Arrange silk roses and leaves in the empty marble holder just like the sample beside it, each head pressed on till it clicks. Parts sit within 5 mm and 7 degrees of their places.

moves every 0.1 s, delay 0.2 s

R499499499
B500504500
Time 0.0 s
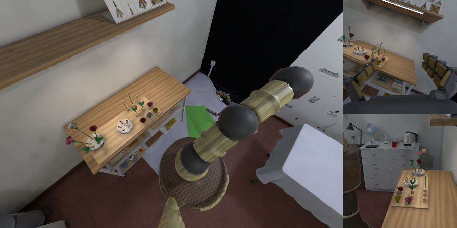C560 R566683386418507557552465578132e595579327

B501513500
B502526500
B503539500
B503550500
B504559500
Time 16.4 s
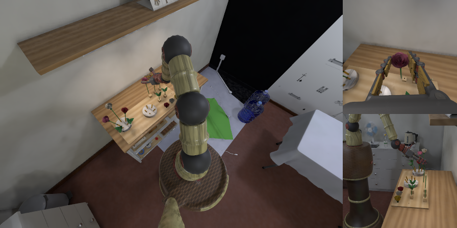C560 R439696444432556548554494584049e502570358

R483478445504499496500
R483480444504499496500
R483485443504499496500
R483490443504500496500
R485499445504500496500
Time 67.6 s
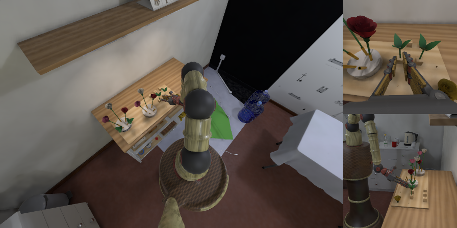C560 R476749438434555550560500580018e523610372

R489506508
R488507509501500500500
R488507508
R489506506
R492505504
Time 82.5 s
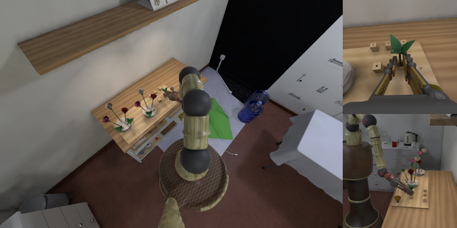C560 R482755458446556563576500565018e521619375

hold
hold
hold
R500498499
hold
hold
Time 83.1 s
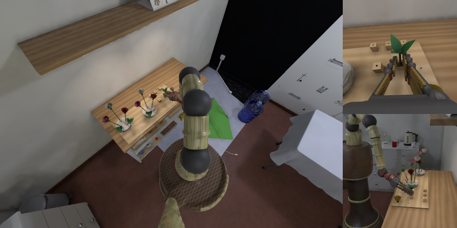C560 R482755458446555563576500565007e521619375

hold
hold
hold
hold
hold
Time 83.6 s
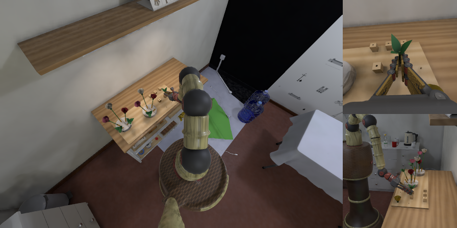C560 R482755458446555563576500565004e521619375

R500490499
R500481499
R500467498
R500459495500500501500
R498456487500500503500
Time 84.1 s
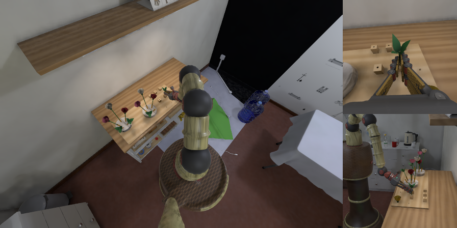C560 R483749457446555564576500565003e521614373

R497461476501500507500
R496467462502500511500
R495472452504499514500
R494478446504499515500
R492484443504499516500
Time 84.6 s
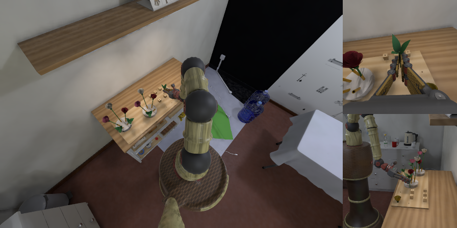C560 R481731445440547565576508564003e523599367

R490489442504499516500
R488495442504499516500
R486502446504499516500
R485509452503500514500
R485514463503500511500
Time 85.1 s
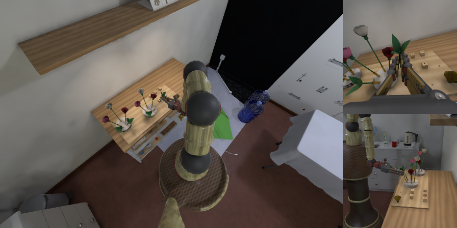C560 R476727418431526567572523566003e524604364

R486516475502500507500
R489515486
R492511495
R495507498
R498504499
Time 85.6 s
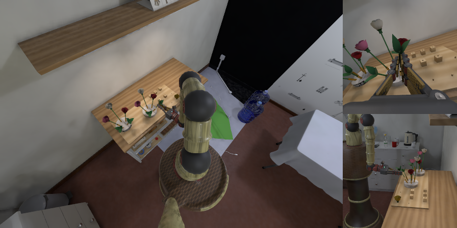C560 R470735408428516568569529566003e520618365

hold
R500499499
hold
hold
hold
hold
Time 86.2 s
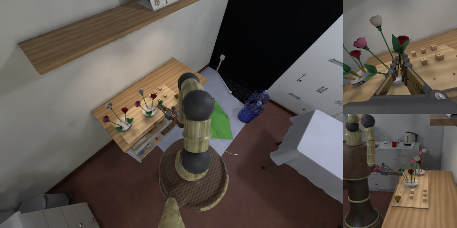C560 R469736408428517568569529566003e519620366

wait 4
R500499498
R499502497
R499504497
R499504497
R499504498
R498504498
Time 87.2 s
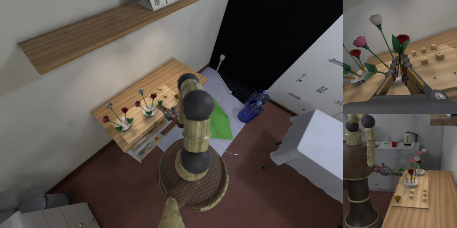C560 R469737407428517568569529566003e519621366

R498504498
R497503499
R497503499
R497504500
R497504499
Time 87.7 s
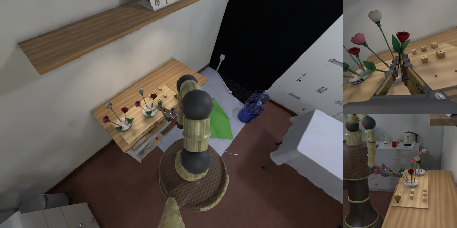C560 R468740407428517568569529566003e518624366

R497504499
R497503499
R498504499500500501500
R498504499
R498504499500501502500
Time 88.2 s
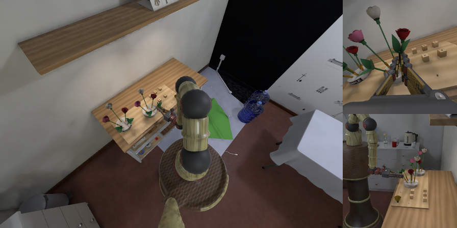C560 R466743407428516568569529566003e516627366

R497504499499501501500
R497504499499501501500
R497504499500501501500
R498504499500501501500
R498504499500501501500
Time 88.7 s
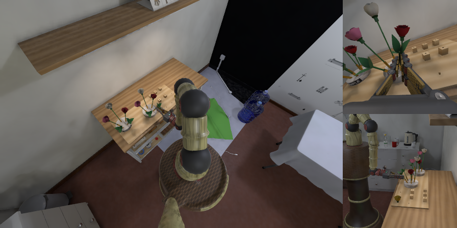C560 R465746408429515569569531565003e514631367

R498503499
R498504499500501502500
R497504499
R497504499
R498502499
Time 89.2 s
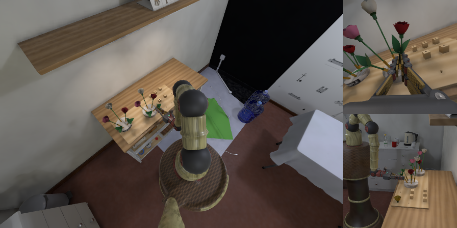C560 R464748408430513570570533564003e513635367

hold
R500498499
hold
hold
hold
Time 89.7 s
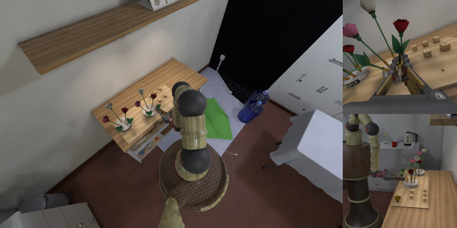C560 R464749408430513570570533564003e512636367

hold
hold
R500498498500500500512
hold
hold
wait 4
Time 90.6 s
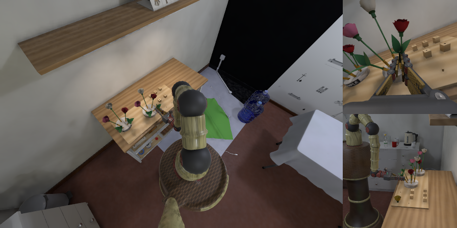C560 R464749408430514570570533564015e512636367

hold
hold
hold
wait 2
R502498498
R506497493
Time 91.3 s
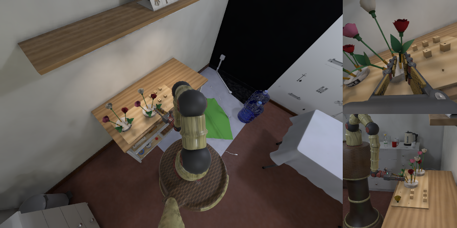C560 R464749408430514570570533564018e512636367

R513496486500500500540
R520495478500500500540
R525492474500500500540
R525483474501500500540
R523474476501500500540
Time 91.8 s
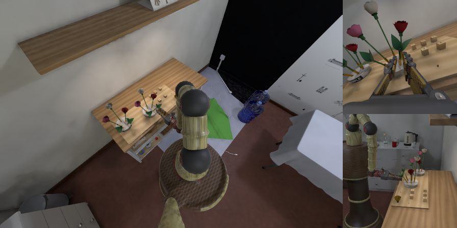C560 R472747399430514570570533563024e520635366

R519470480500499500540
R515471484500499500534
R511478488
R507485491
R505490495501500501500
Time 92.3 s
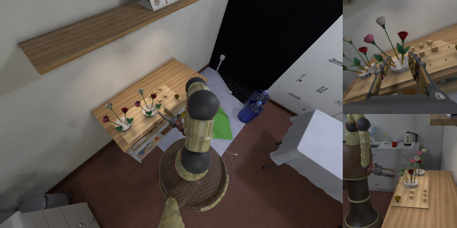C560 R479736392430514570570533563062e531623363

R502494497
R501496498
hold
hold
hold
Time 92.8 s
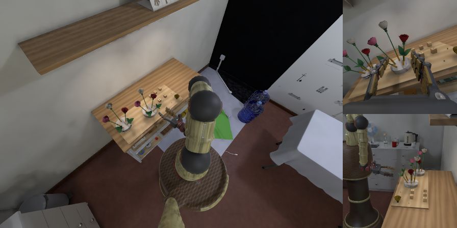C560 R481733391430513570570533564070e533622362

hold
hold
hold
hold
hold
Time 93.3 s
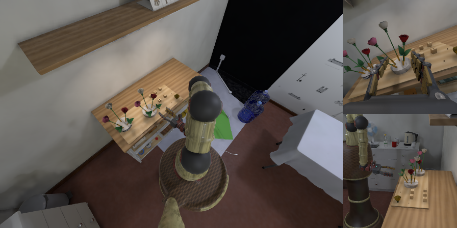C560 R481733391430513570570533564070e533622362

hold
hold
hold
hold
hold
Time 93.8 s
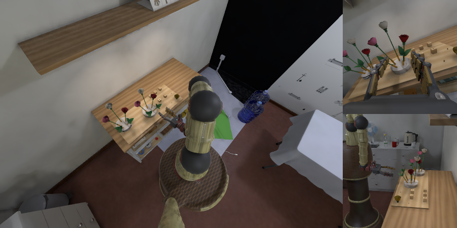C560 R481733391430513570570533564070e533622362

done
